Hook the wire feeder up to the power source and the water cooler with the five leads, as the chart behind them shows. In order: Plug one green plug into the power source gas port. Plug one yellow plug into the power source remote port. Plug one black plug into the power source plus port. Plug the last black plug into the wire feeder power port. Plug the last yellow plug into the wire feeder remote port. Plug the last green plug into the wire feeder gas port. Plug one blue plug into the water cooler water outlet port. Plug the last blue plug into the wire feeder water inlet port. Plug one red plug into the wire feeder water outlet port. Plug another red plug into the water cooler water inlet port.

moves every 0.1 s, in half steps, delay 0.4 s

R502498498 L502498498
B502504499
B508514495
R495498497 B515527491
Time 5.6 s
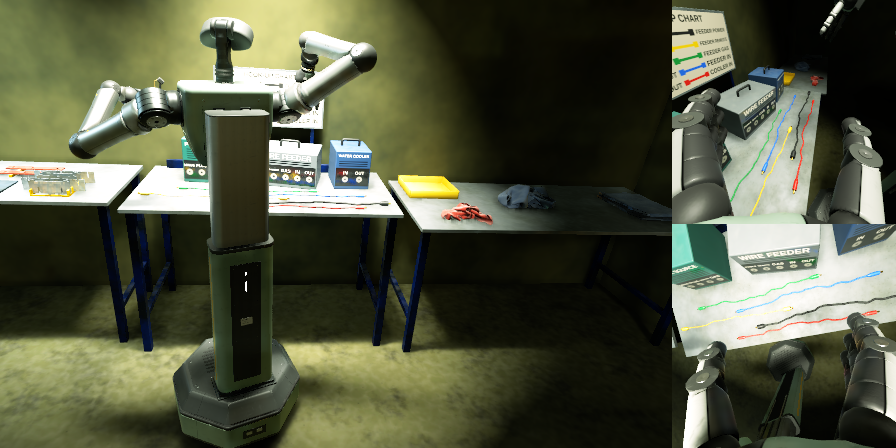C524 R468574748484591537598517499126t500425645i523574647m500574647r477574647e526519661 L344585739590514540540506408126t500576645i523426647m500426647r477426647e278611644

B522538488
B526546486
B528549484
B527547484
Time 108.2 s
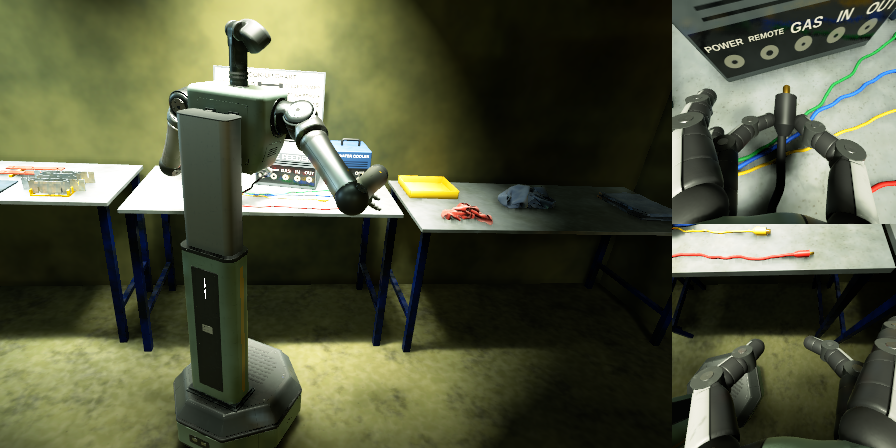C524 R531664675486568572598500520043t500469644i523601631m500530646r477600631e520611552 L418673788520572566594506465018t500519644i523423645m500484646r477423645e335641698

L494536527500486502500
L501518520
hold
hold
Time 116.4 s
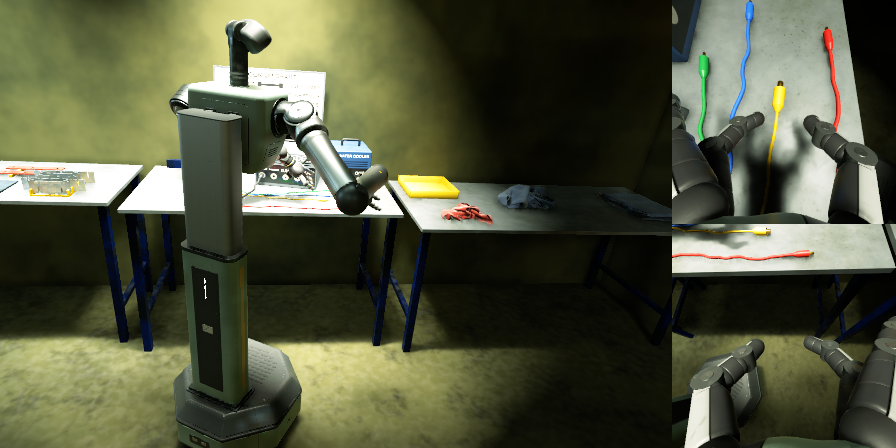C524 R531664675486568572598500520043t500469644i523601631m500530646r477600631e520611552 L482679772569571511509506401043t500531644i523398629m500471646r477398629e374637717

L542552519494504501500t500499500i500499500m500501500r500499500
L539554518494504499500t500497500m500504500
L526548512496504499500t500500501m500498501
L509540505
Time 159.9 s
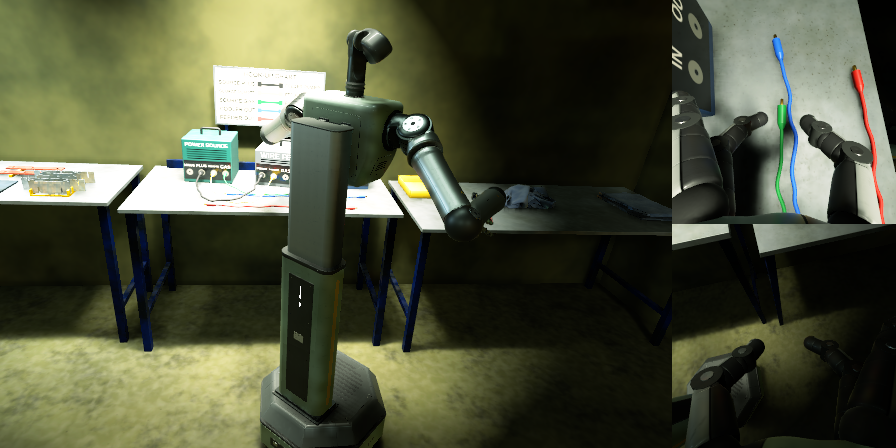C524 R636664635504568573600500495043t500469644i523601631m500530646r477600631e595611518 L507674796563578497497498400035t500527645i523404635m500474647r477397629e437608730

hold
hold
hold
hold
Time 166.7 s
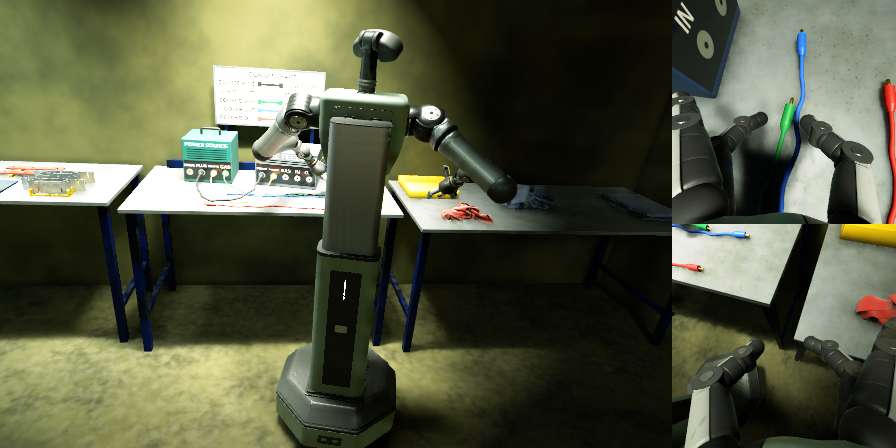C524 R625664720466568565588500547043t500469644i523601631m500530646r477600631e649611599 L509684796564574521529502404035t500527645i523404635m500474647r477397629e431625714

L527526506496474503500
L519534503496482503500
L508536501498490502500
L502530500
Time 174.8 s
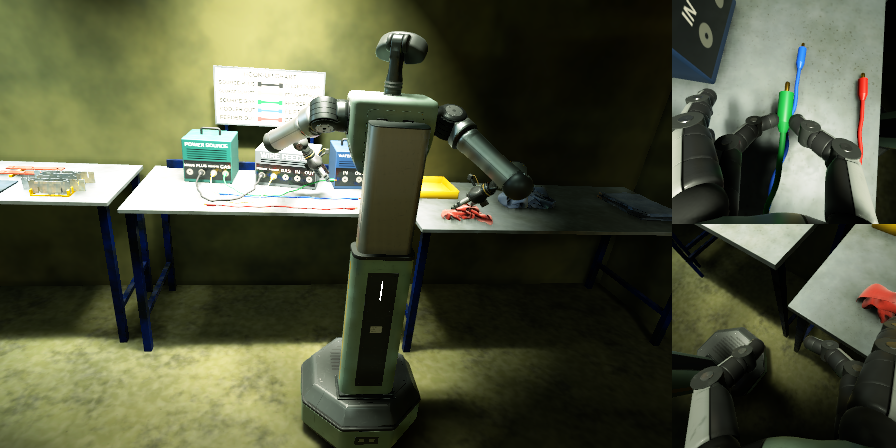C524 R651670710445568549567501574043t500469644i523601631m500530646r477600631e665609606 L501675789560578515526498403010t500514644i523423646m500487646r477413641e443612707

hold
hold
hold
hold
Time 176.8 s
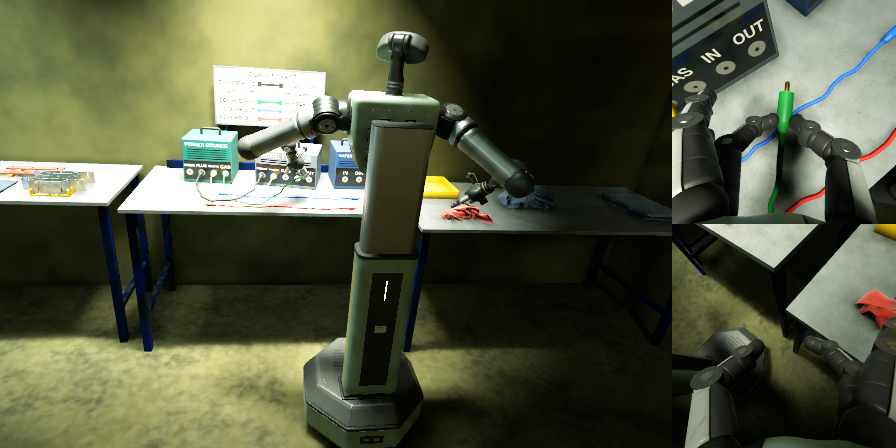C524 R650669712445568548565500576043t500469644i523601631m500530646r477600631e668609609 L468670782525580554580515442010t500514644i523423646m500487646r477413641e423610673

L452512494506464509500e498502490
L462516500506464509500
L469520509505466507500
L477524532503480506500
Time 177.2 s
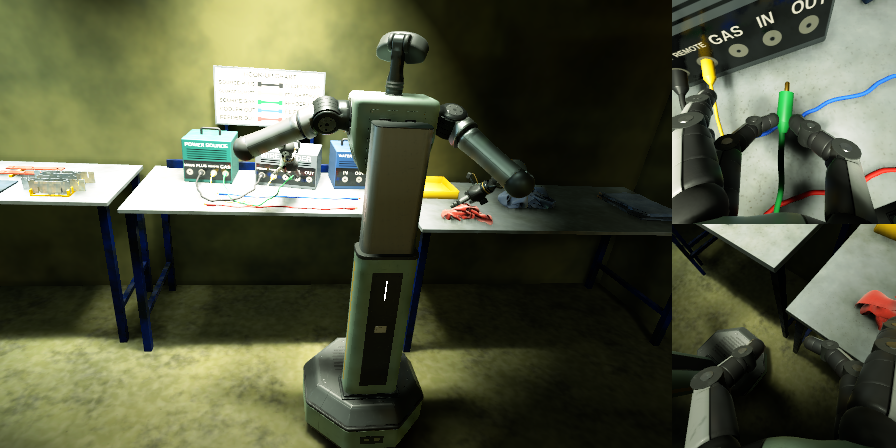C524 R650669712445568548565500576043t500469644i523601631m500530646r477600631e668609609 L453672780501578562593523470010t500514644i523423646m500487646r477413641e420609665

L485530553
L496532563
L503528566502500500500
L506518560e531516550
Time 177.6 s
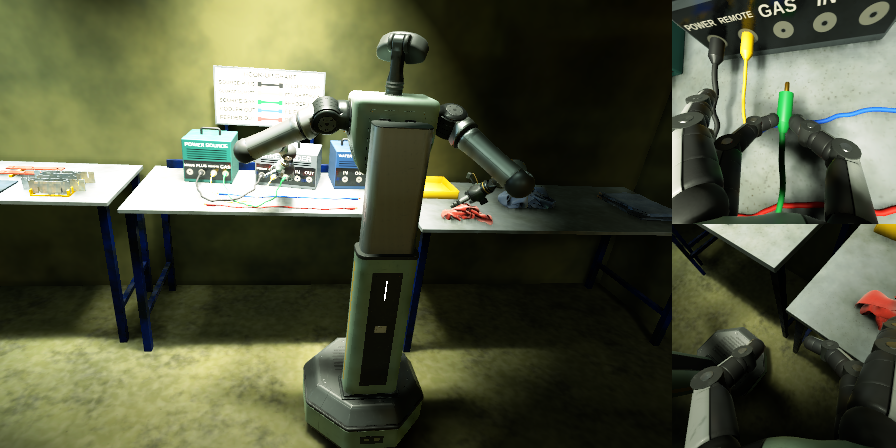C524 R650669712445568548565500576043t500469644i523601631m500530646r477600631e668609609 L445676781482576563596528493010t500514644i523423646m500487646r477413641e422612666

L506510546t500476488m500539474
L502500526
L501498506
hold
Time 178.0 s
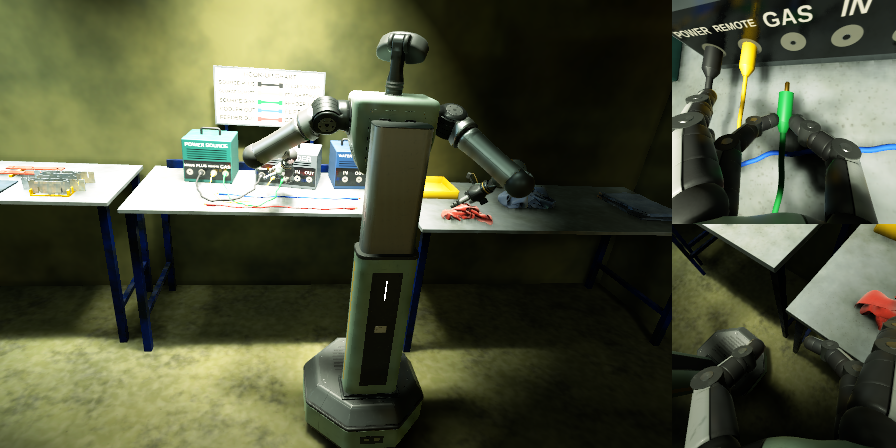C524 R650669712445569548565500576043t500469644i523601631m500530646r477600631e668609609 L443683796480575563596529496010t500514644i523423646m500487646r477413641e431620678

hold
hold
hold
L500500500
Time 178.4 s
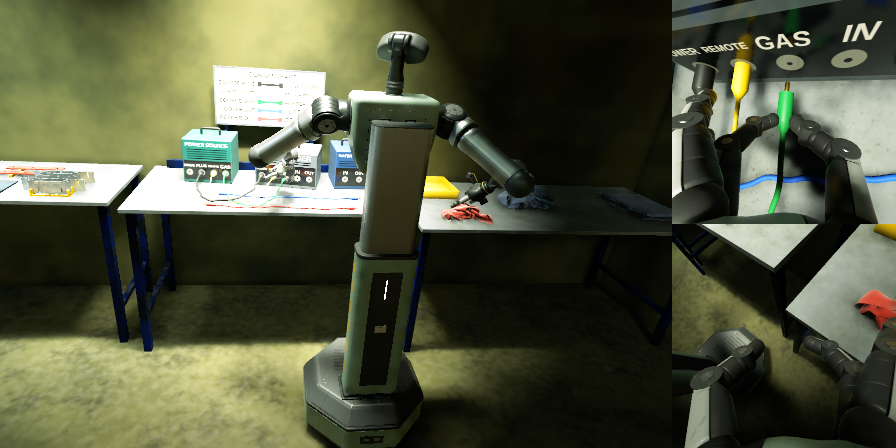C524 R650669712445568548565500576043t500469644i523601631m500530646r477600631e667609609 L444684801480575563596529496010t500514644i523423646m500487646r477413641e433621681

L500500502
hold
hold
hold
L500496514
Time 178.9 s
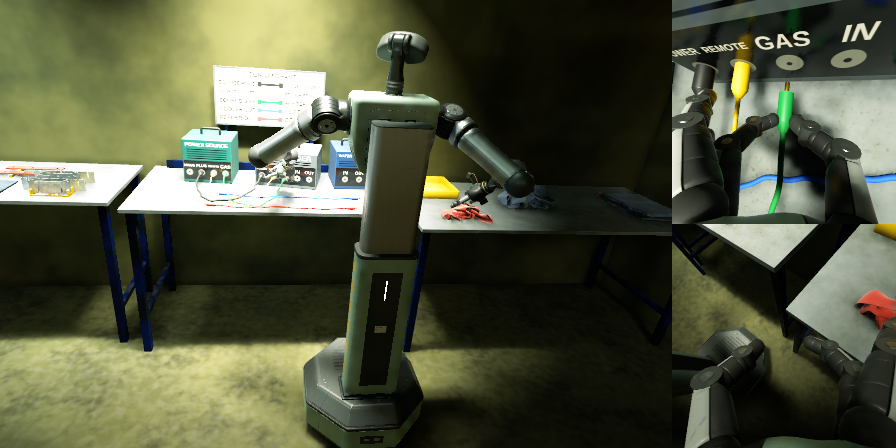C524 R650669712445568548565500576043t500469644i523601631m500530646r477600631e668609609 L444684801480575563596529496010t500514644i523423646m500487646r477413641e433621681

L502494526
L503496520
L501498506
hold
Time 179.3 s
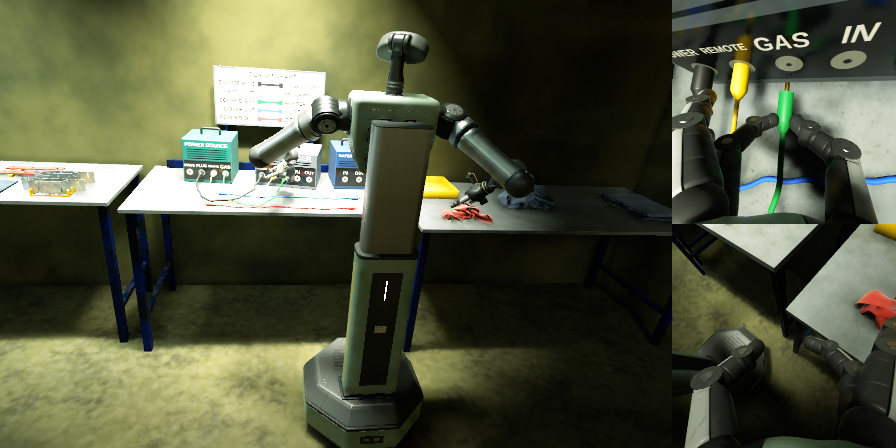C524 R650669712445568548565500576043t500469644i523601631m500530646r477600631e668609609 L444684802480575563596529496010t500514644i523423646m500487646r477413641e434621683

hold
hold
hold
L500500502
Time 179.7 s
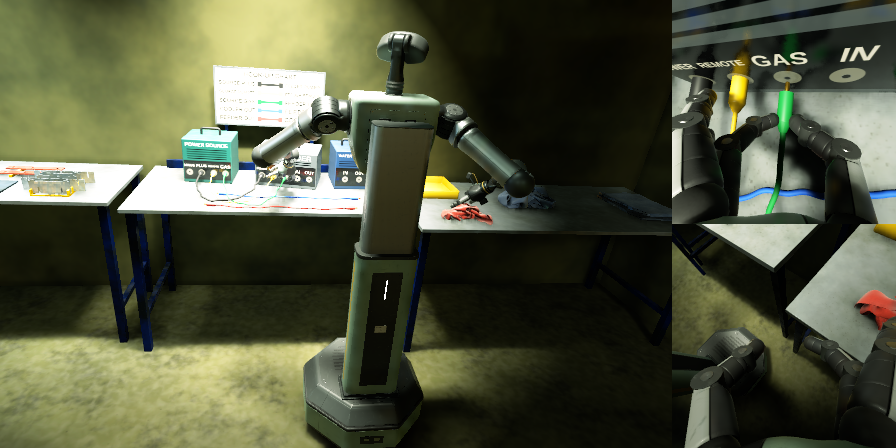C524 R650669712445568548565500576043t500469644i523601631m500530646r477600631e668609609 L444684805480575563596529496010t500514644i523423646m500487646r477413641e435621685

L501498506
L501498508
L501498508
L501498506
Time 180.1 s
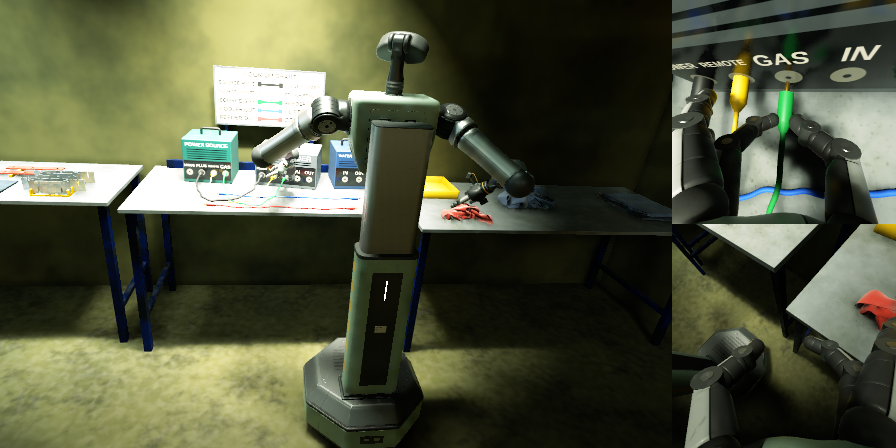C524 R650669712445568548565500576043t500469644i523601631m500530646r477600631e668609609 L444684806480575563596529496010t500514644i523423646m500487646r477413641e435621685

hold
hold
L499498508
L501500516
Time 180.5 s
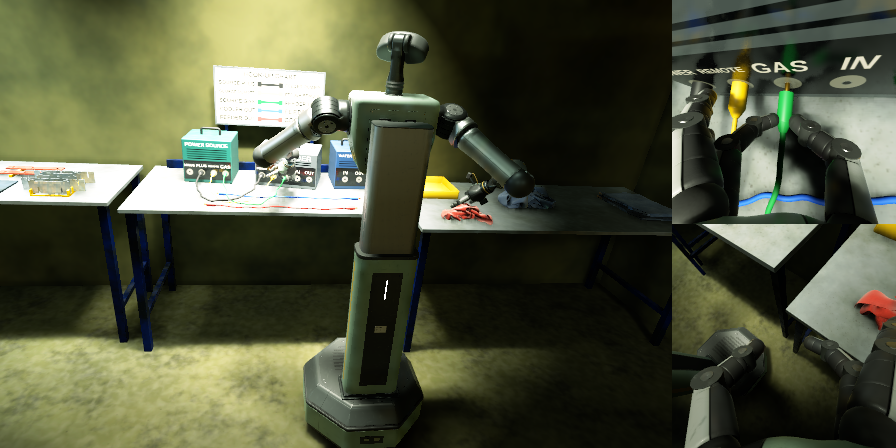C524 R650669712445568548565500576043t500469644i523601631m500530646r477600631e668609609 L444684808480575563596529496010t500514644i523423646m500487646r477413641e436621687

L502498524
L502498524
L502496522
hold
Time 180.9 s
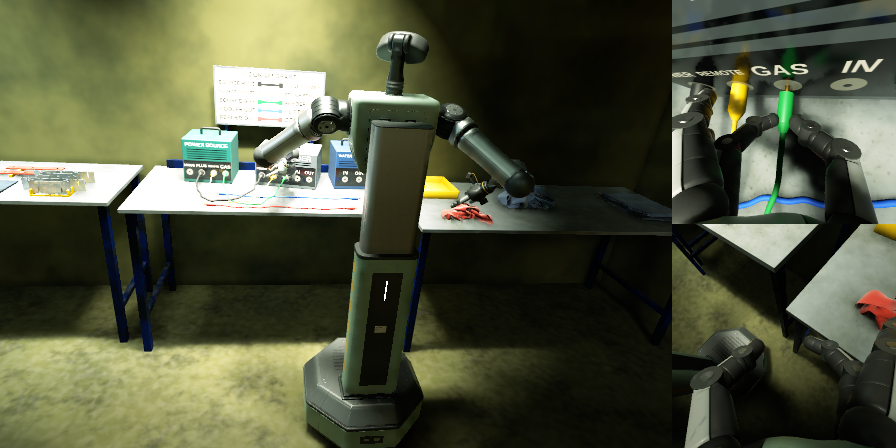C524 R650669712445568548565500576043t500469644i523601631m500530646r477600631e668609609 L444684808480575563596529496010t500514644i523423646m500487646r477413641e437622687

L500498512
Lt500475486m500538475
L500498510
L500498500
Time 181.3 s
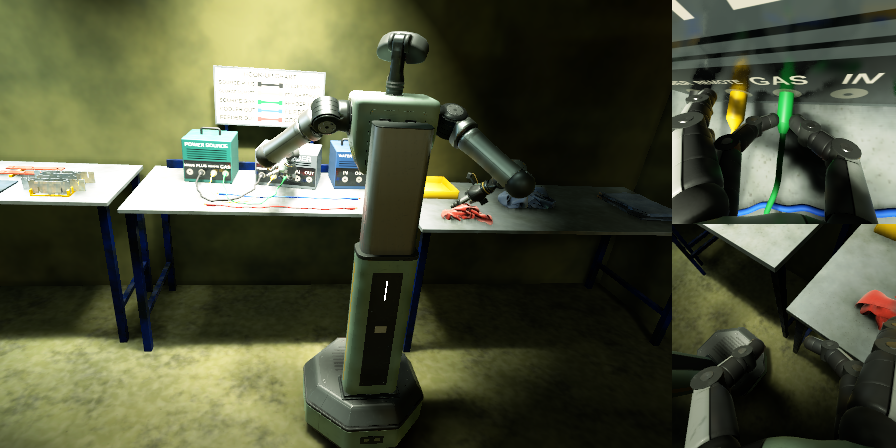C524 R650669711445568548565500576043t500469644i523601631m500530646r477600631e668609609 L444684811480575562595529496009t500514644i523423646m500487646r477413641e439622690

L498498490
L498500488
hold
hold
hold
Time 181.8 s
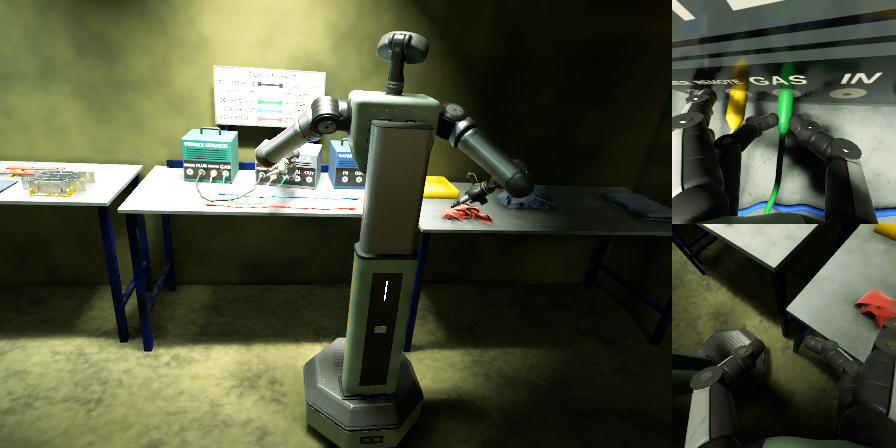C524 R650669712445568548566500576043t500469644i523601631m500530646r477600631e668609609 L445684810480575563596529496009t500514644i523423646m500487646r477413641e438622689

L499498496t500481491m500531483
L500500498t500493498m500511496
Lt500501500m500500501
Lm500499500
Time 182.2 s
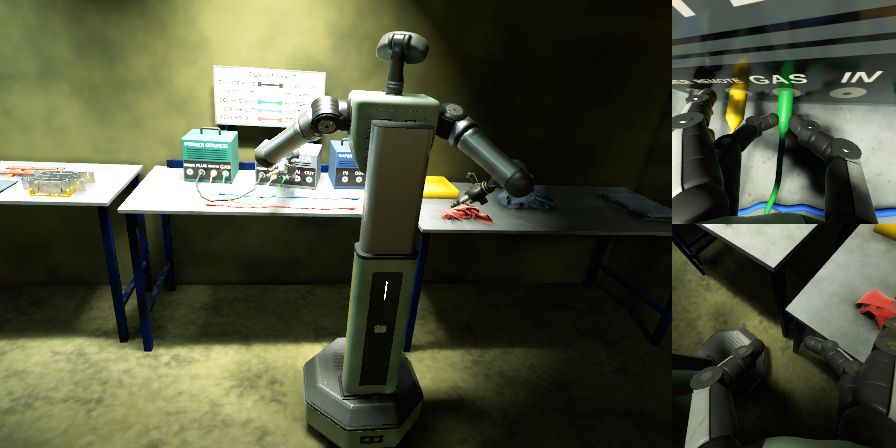C524 R650669712445568548566500576043t500469644i523601631m500530646r477600631e667609608 L445684810480575563596529496009t500514644i523423646m500487646r477413641e438622689

Lt500500499
Lt500500499m500500499
Lt500502499m500498499
L501494496t500507500i500492496m500493499r500495497e494494503
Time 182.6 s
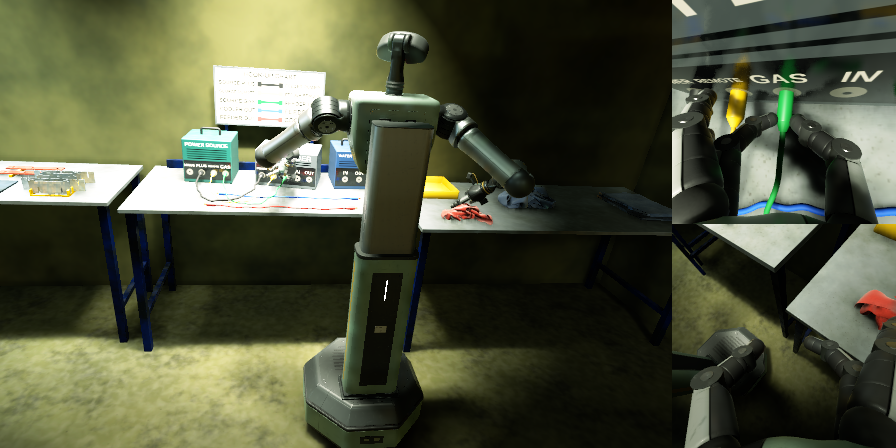C524 R650669712445568548565500576043t500469644i523601631m500530646r477600631e667609609 L445684810480575563596529496014t500516644i523423646m500485647r477413641e438622689

L508470487t500513500i500486492m500488499r500492494e487490494
L520448472t500510501i500483490m500491500e483490483
L542456450500504500500t500505501i500487491m500495501r500492494e481496469
L566474434500510498500i500489492r500491493e481504461
L571488439497518496500i500491493r500493494e484504466
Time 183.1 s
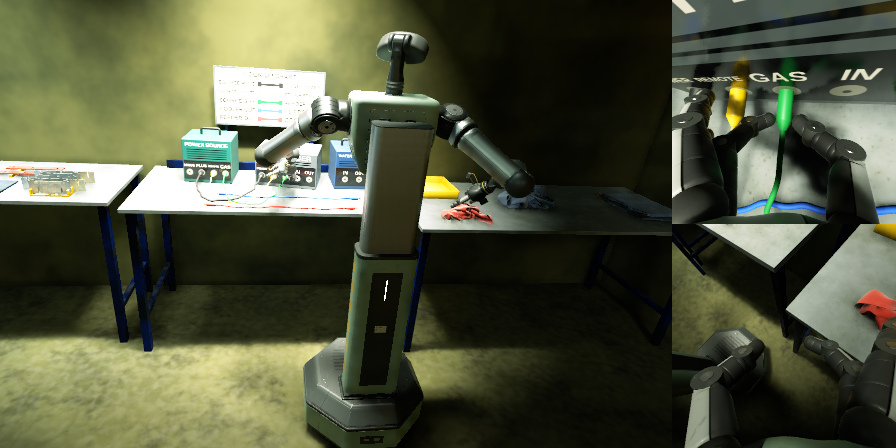C524 R650669712445568548565500576043t500469644i523601631m500530646r477600631e668609609 L445682809480575563596529496025t500522644i523417642m500479646r477410639e437621688

L565492455497524494500r500496496
L560496468497530494500r500498498
L553498477497536492500
L548498482497536492500r500497498
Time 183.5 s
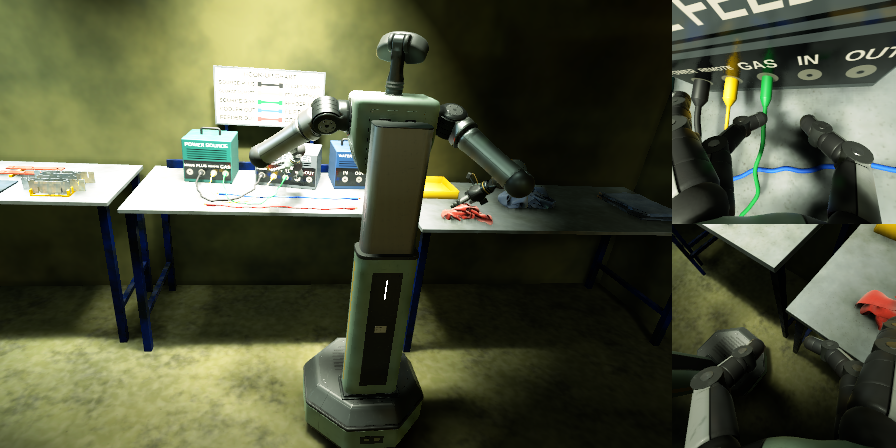C524 R650669712445568548565500576043t500469644i523601631m500530646r477600631e667609609 L456676798483575564595529491036t500527645i523403633m500474647r477401632e433621682

L550498484497536492500r500496496
L552498483497538492500r500497497
L552498483499538492500
L550498484499536492500
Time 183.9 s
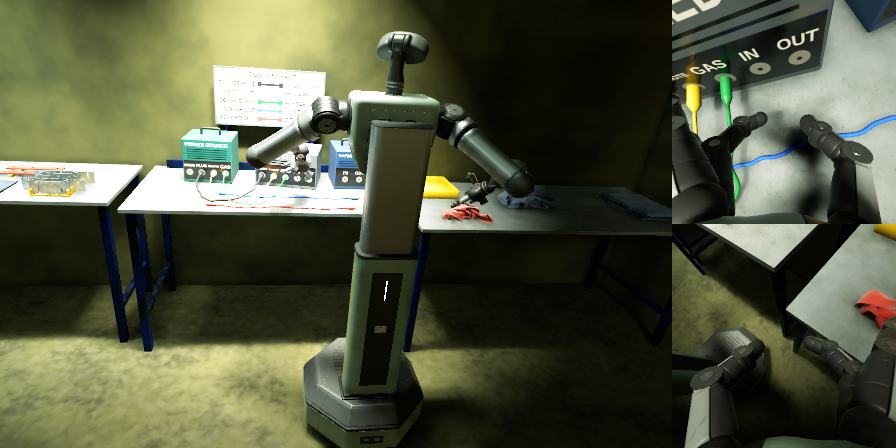C524 R650669712445568548565500576043t500469644i523601631m500530646r477600631e668609609 L470675792504577564591524466036t500527645i523398630m500474647r477400632e431620678

L550498484497538492500e501492516
L550498486497538492500e504492522
L550500486497536492500e508496523
L552498485497536492500
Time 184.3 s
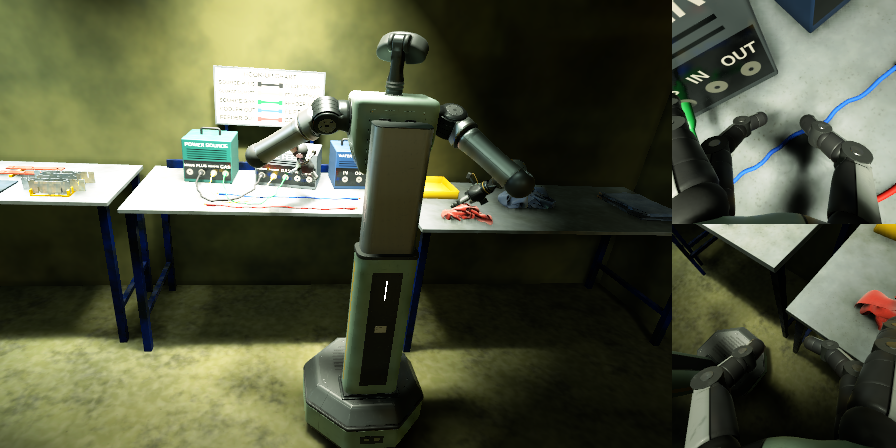C524 R650669712445568548565500576043t500469644i523601631m500530646r477600631e668609609 L482675788525577558579519441036t500527645i523398630m500474647r477398629e430619678

L552498485497536492500
L552498485497538492500
L552498485497538492500
L552498485497536492500
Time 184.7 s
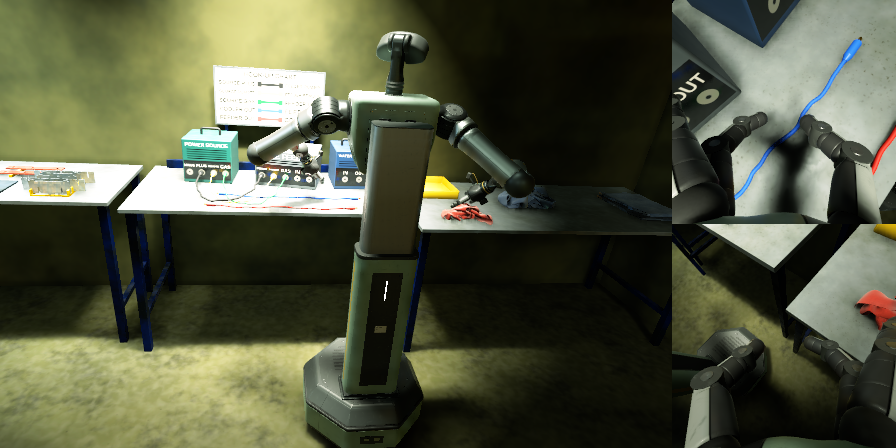C524 R650669712445568548565500576043t500469644i523601631m500530646r477600631e668609609 L493675785544577547560514421036t500527645i523398630m500474647r477397629e432618683

L550500486497536494500
L551502487497538494500
L554504497499536492500
L567516515499526494500
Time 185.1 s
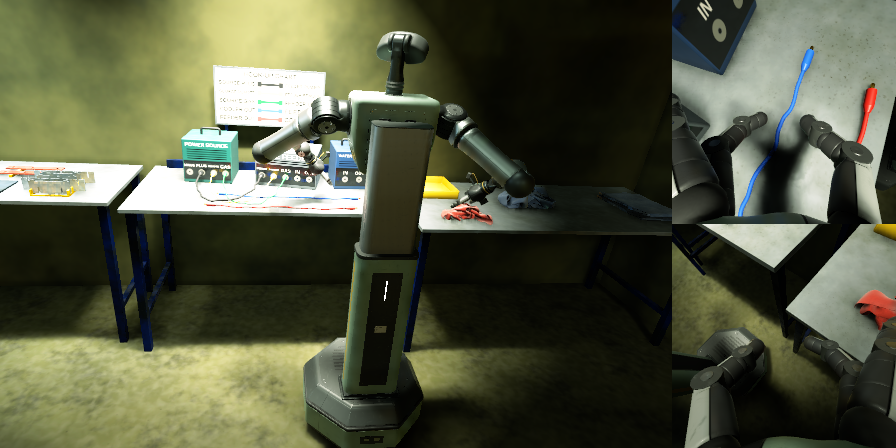C524 R650669712445568548565500576043t500469644i523601631m500530646r477600631e668609609 L505675782559575531537509407036t500527645i523398630m500474647r477397629e436618691

L578526528498518498500
L552518522498510500500
hold
hold
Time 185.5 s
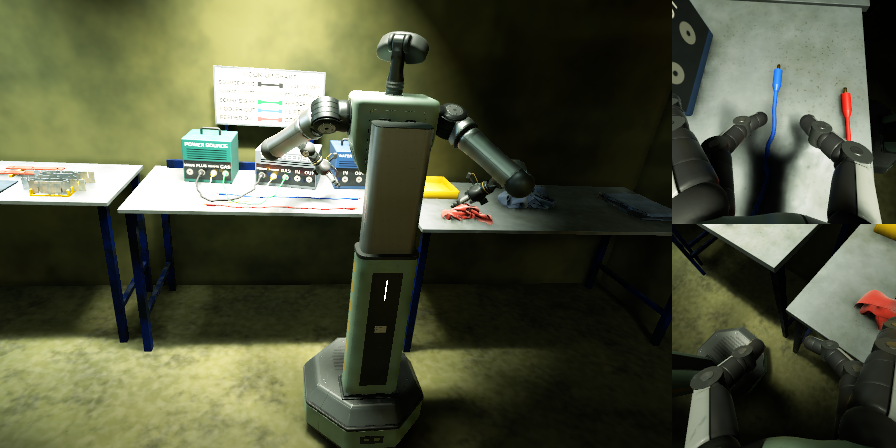C524 R650669712445568548565500576043t500469644i523601631m500530646r477600631e668609609 L518677782568572514513507401036t500527645i523398630m500474647r477397629e446618703

hold
hold
hold
L522524511495496505500
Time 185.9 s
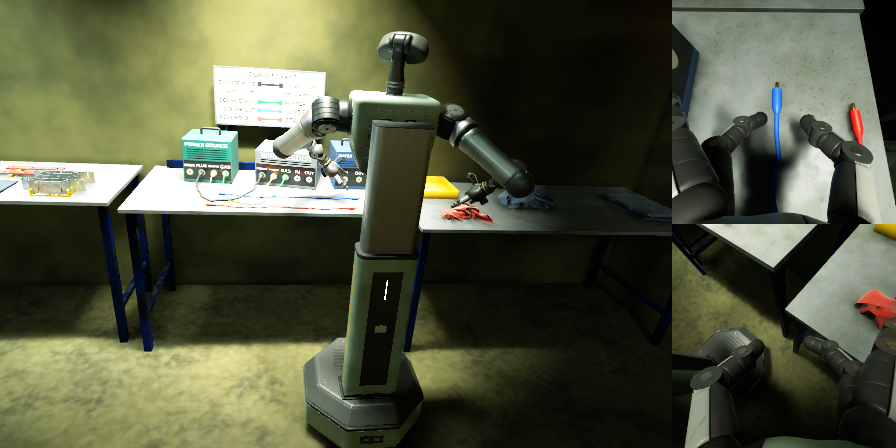C524 R650669712445568548565500576043t500469644i523601631m500530646r477600631e667609609 L525680785569572510508506400036t500527645i523398630m500474647r477397629e452617709

L542548519489492510500
L546556519489490510500
L533552515491492508500
L517544507495496505500
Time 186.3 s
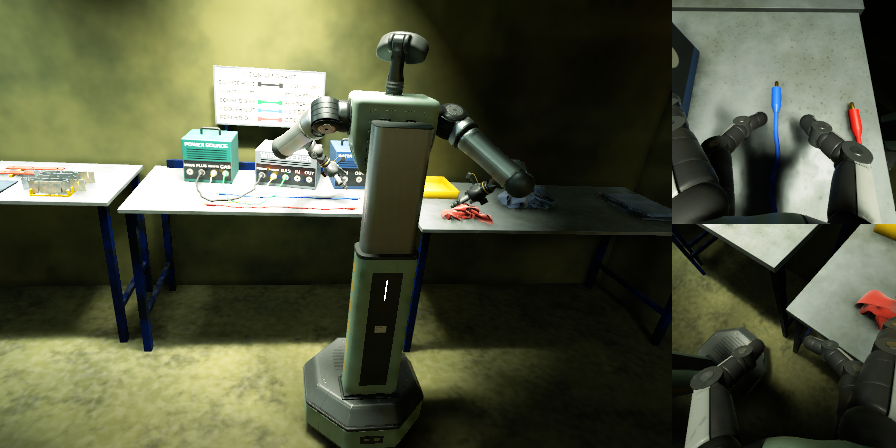C524 R650669712445568548565500576043t500469644i523601631m500530646r477600631e667609608 L525680785568572510509505401036t500527645i523398630m500474647r477397629e452617709

L504534501
L498526498
L497518496
hold
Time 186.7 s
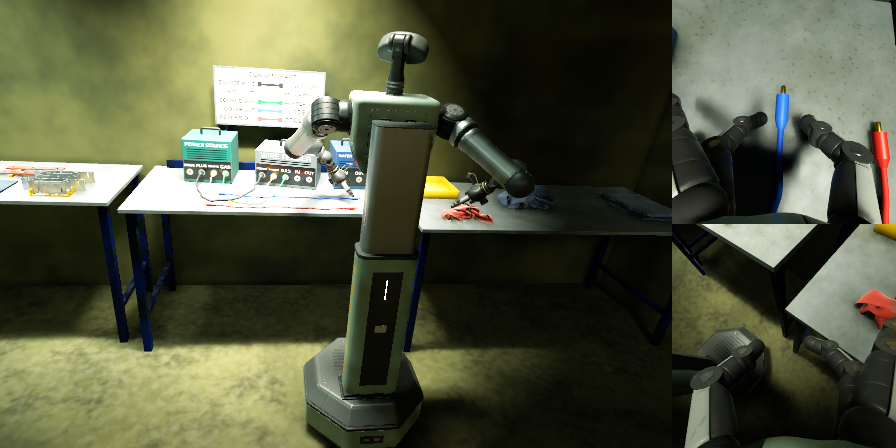C524 R650669712445568548565500576043t500469644i523601631m500530646r477600631e667609609 L535693789563577507514498401036t500527645i523398630m500474647r477397629e467618717

L500502498
hold
hold
L497504496
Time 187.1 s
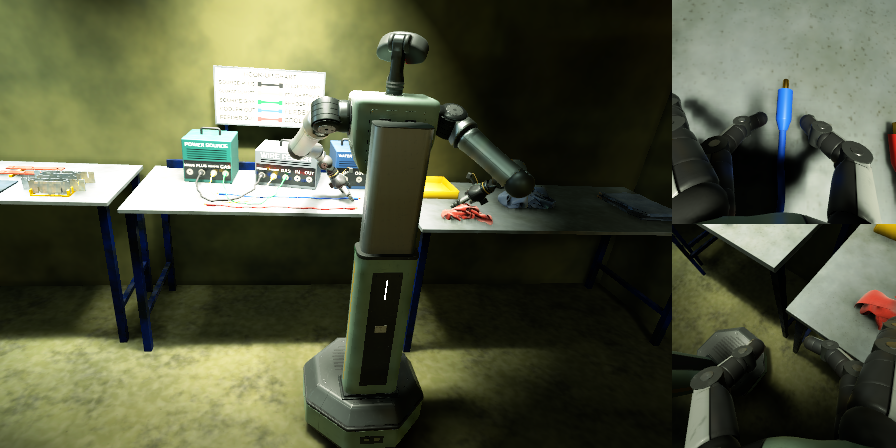C524 R650669712445568548565500576043t500469644i523601631m500530646r477600631e667609608 L534698790563577508515498401035t500527645i523398630m500474647r477397629e468619717

L497506496
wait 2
L499502496t500497500m500503500
L502498498t500495500m500504500
hold
Lt500495500m500504500
Lt500495500m500504500
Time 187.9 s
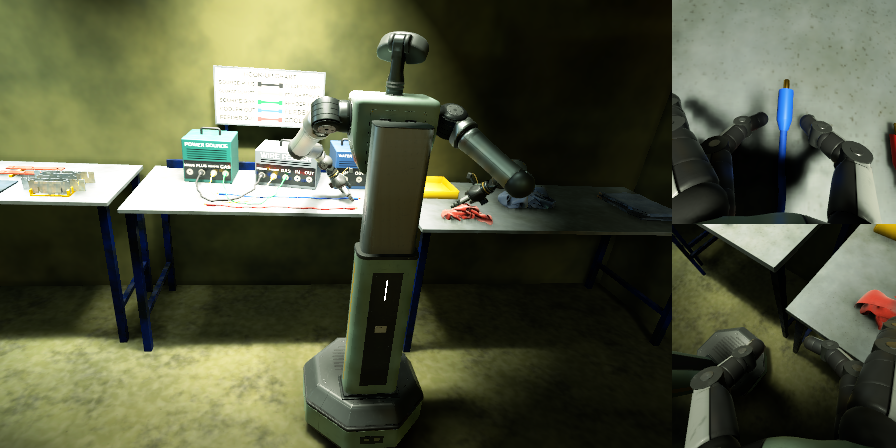C524 R650669712445568548565500576043t500469644i523601631m500530646r477600631e668609609 L534698790563577508515499401035t500527645i523398630m500475646r477397629e469619717

L497502496t500495500m500504500
Lt500495500m500504500
L498504498t500495500m500504500
Lt500495500m500504500
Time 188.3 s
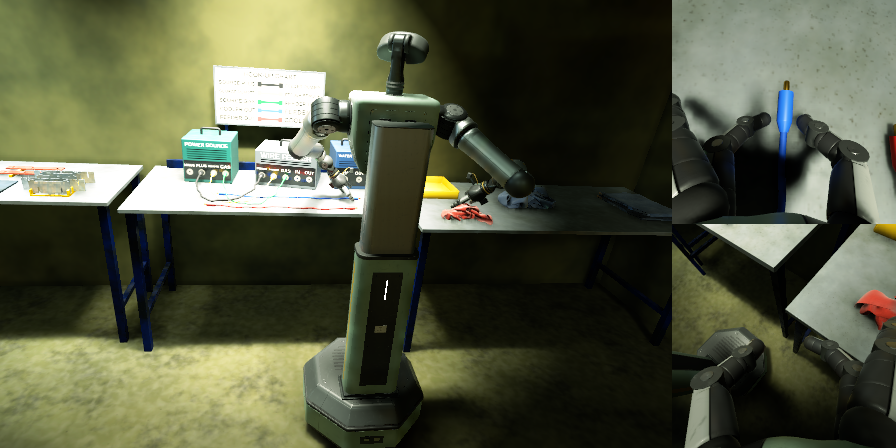C524 R650669712445568548565500576043t500469644i523601631m500530646r477600631e667609609 L535698790563578508515498401026t500522645i523398630m500479646r477397629e469619717

Lt500495500m500504500
L498504498t500494500m500501500
Lt500494498m500507497r500501501
Lt500484493i500504504m500523489r500505504
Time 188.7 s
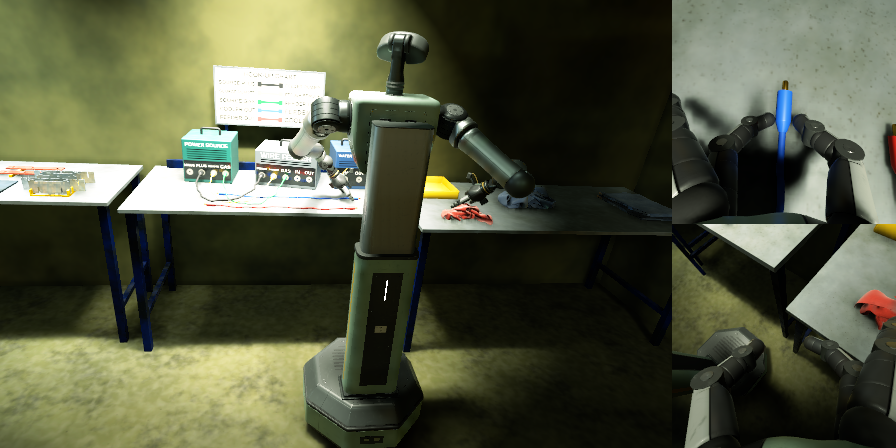C524 R650669712445568548565500576043t500469644i523601631m500530646r477600631e667609609 L535698789563577508514498401018t500519645i523398630m500483646r477397629e469619717

L498504498t500476487i500506505m500536479r500506505
L498496498t500474485i500506505m500538476r500506505
L498484498t500474485i500506505m500538476r500506505
L497466496t500475486i500506505r500506505
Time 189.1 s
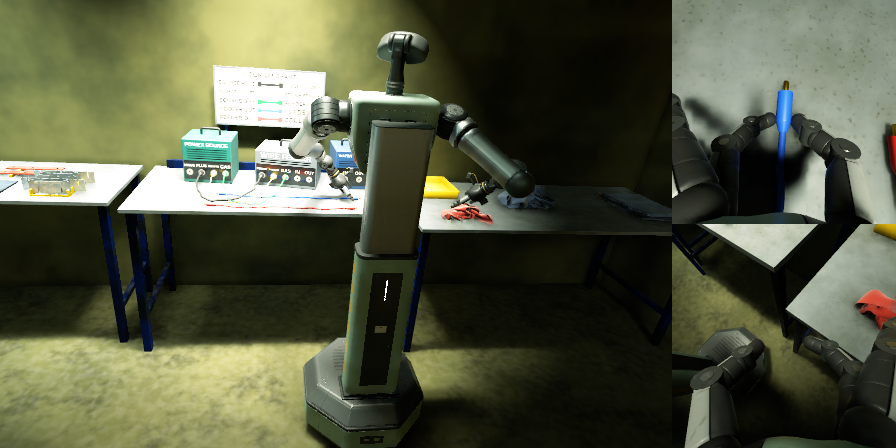C524 R650669712445568548565500576043t500469644i523601631m500530646r477600631e668609609 L535697789563577507514498401014t500516645i523398630m500485646r477397629e469619717

L497454496t500477488i500507505m500536479r500506505
L500468498t500483492i500506504m500528486r500507505
L500488498t500489496i500505503m500520492r500507504
Li500504503m500519492r500507504
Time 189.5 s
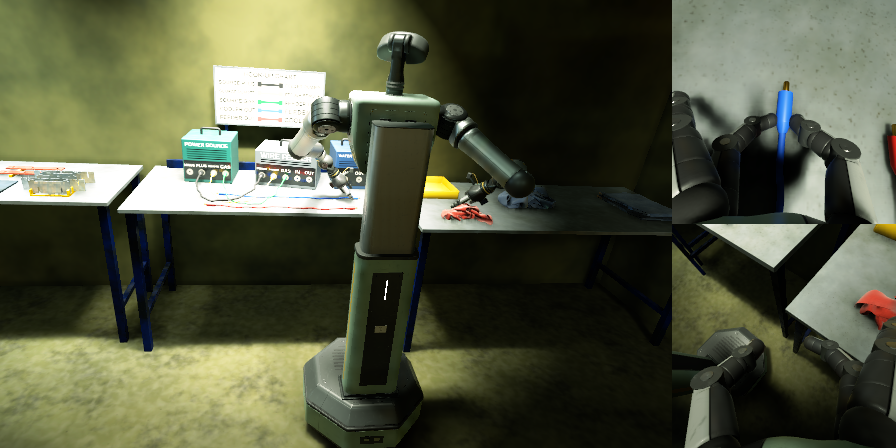C524 R650669712445568548565500576043t500469644i523601631m500530646r477600631e667609609 L535696790563578508515498401011t500514644i523405635m500486646r477403634e467619717

Li500504502r500507504
L502492500502498498500r500507504
L523464502505494493500i500501500r500507504
L546436507510488486500i500502501r500505503e481510481
